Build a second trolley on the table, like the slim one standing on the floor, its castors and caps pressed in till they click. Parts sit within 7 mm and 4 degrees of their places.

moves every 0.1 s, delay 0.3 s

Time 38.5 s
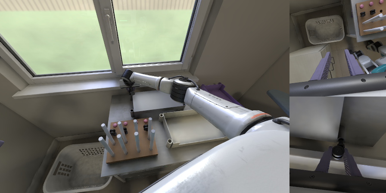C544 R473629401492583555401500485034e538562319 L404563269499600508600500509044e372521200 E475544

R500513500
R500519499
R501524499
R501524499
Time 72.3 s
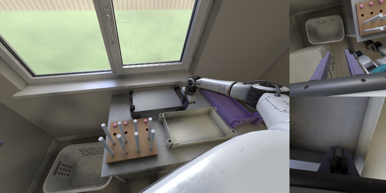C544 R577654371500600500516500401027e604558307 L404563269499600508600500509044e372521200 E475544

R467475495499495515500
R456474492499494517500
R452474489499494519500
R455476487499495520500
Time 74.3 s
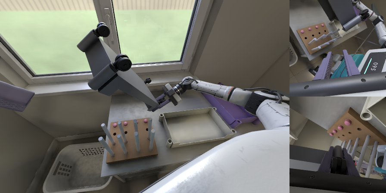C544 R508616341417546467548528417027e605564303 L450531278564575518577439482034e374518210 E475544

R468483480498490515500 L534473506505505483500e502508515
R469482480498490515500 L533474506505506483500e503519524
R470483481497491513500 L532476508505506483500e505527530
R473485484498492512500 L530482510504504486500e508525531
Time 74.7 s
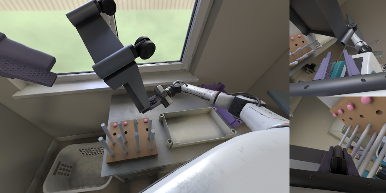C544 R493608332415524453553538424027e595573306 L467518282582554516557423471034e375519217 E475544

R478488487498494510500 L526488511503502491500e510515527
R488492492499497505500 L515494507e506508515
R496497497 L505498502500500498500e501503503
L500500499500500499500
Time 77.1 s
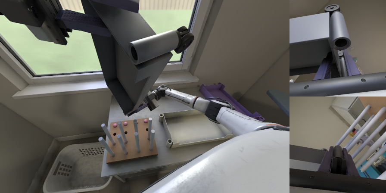C544 R477600322421500438554550432027e578581309 L497505301597521508523412458034e391536251 E475544

hold
hold
hold
hold
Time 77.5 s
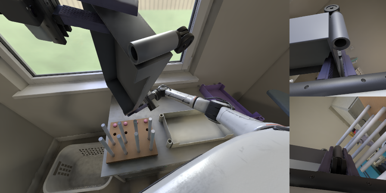C544 R477600322421500438554550432027e578581309 L497505301597521508523412458013e391536251 E475544

hold
hold
L500499499
hold
L500498499
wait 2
R500499500
hold
R500500500
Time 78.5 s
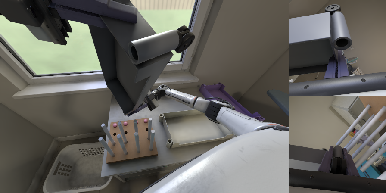C544 R477600322421500438554550432027e578581309 L497505301597521508522412458003e391536251 E475544

hold
R500501500500500500519
hold
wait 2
R500500500
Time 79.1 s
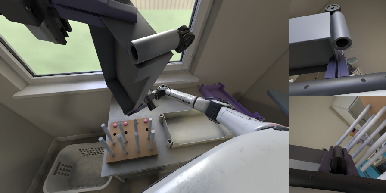C544 R477599322421500438554550432027e578581309 L497505301597521507522412458003e391536251 E475544

R506506508
R513515519
R516520525500500499500
R516520524499500497500
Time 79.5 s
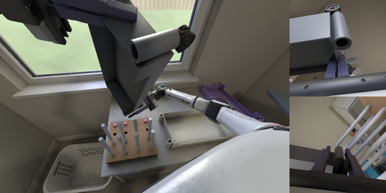C544 R477600323422500438554550432046e578581309 L497505301597521507522411459003e391536251 E475544

R515516518496501490500
R514513510493501481500
R513509503491503475500
R512506500491505473500
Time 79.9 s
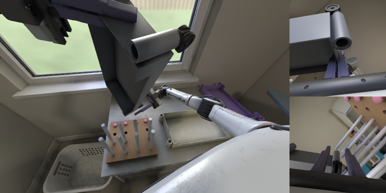C544 R484608333421502438555547431046e570580311 L497505301597521507522411459003e391536251 E475544

R512504498491506473500
R511502497490508474500 L500500500502500500500
R512500496490509474500 L498506502506500502500
R514498496491510474500 L496514505512500505500
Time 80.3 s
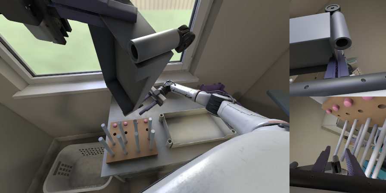C544 R489612334423523441563514424046e578575313 L497505301597521507522411459003e391536251 E475544

R516495497491512474500 L494519507515500507500
R517493497492513475500 L494520508517500508500
R518491497493514476500 L494521508517501508500
R518489496493516476500 L494521508517502508500
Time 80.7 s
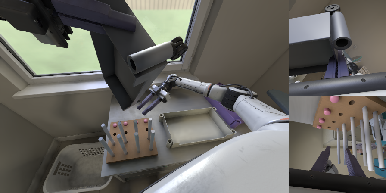C544 R495612332428545447549479416046e590566312 L496510302596525510526418450003e391537251 E475544

R518488497493517477500 L494521508517502509500
R518487497494518478500 L494520508518502509500e496502495
R517486497495519478500 L493520508518502509500e496503495
R515486497495519479500 L493520508517503509500e498503498
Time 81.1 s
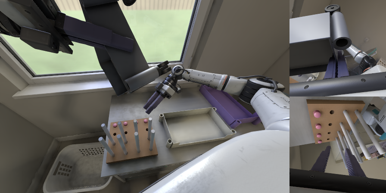C544 R503607331437565457517457411046e600556310 L493519306593533515534436431003e390540250 E475544

R515488498496520480500e506485498 L494520508516503510500e499504499
R515487498498522480500 L494518509517503510500e499505498
R514486498499523481500 L494518508518504510500e499504498
R515487497499523482500 L493521508517504510500
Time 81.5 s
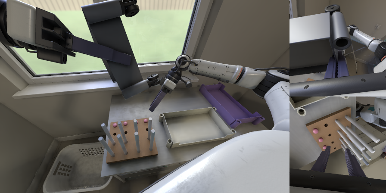C544 R510601330450580468477452416046e605546308 L490528310589540521538460416003e389541248 E475544

R516487499500524483500 L493520510516504511500
R516486499502524484500 L493519510516504511500
R517486498503525485500 L493520510516505511500
R517486498504525486500 L493521510516505511500
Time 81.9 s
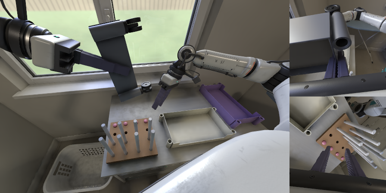C544 R516597329464591480442461429046e607541308 L488537313585546526537484408003e389545248 E475544

R517485498505525487500 L493520511515505512500
R517485498505526488500 L493519511515505512500
R516487498506523490500 L493519512515505512500
R513489499506519492500 L492521512515505512500
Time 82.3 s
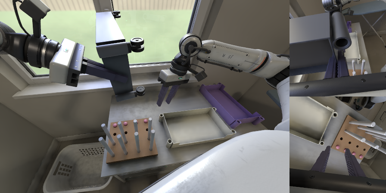C544 R524590329483599497410484459046e607536308 L485547318578554531529513405003e389547248 E475544

R508493499503512495500 L492521513514506513500e499500499
R503497500 L492520513514506513500
L493519514513506513500
R500500499500500500500 L493520514513506513500
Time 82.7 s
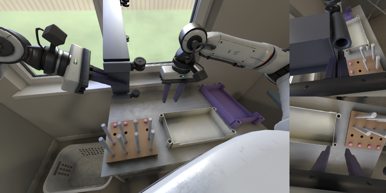C544 R530585328497600508401498487046e605533309 L482555323571560536518534408003e390548248 E475544

R500500499 L492520514513506513500
L492520514512506513500
L492519514511507513500
L492519515511507513500
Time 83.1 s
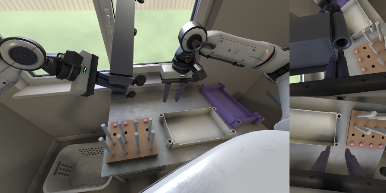C544 R531584328499600509400500491046e604533310 L478566330561568541497554416003e391548249 E475544

L492519515511507513500
L493519515511507513500
L493519516510507514500
L492519517509507514500
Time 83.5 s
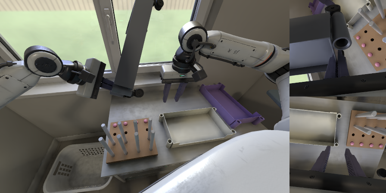C544 R531584328499600509400500491046e604533310 L475575336551573545475563426003e393548251 E475544

L492518517509507513500
L492518517509507513500
L492519517507507514500
L492519519507507514500e509497508
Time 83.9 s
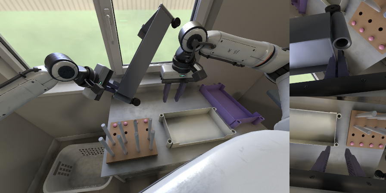C544 R531584328499600509400500491046e604533310 L471585343539578549452563439003e396548255 E475544

L493519520507508513500
R500500500 L492518519506508513500
L491518520505508514500
L491519522505508514500
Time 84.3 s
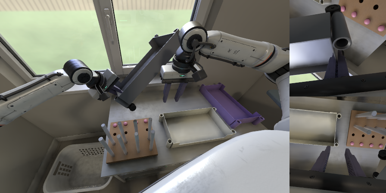C544 R531584328499600509400500491046e604533310 L468594351526581553431554452003e400547259 E475544

L492520522504508513500
L491520522504507513500
L491521523503507513500
L491524523502508513500
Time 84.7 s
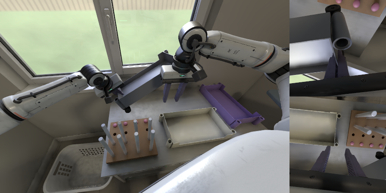C544 R531584328499600509400500491046e604533310 L464603361513583555414536465003e408547264 E475544

L491528524502508514500
L491532524501508513500
L493534519501506510500
L495534513501504505500
